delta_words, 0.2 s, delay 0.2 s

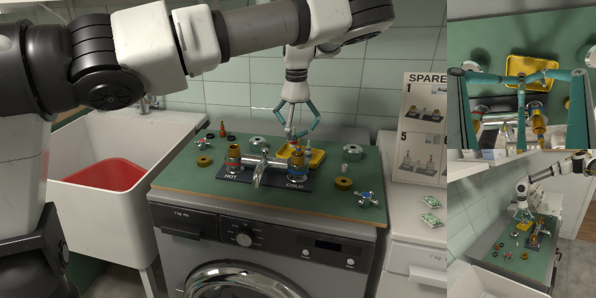R 185 473 877, 0 100 0, 57 0 -82, 10, tips 0 -10 167, 10 5 167, -10 6 167. Base. Camera 1383, -3 48 88, 100 6 0

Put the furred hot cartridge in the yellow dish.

R down 13 near 1 tipaway 0 close 10t500504498i495498497m505497497 B500500500
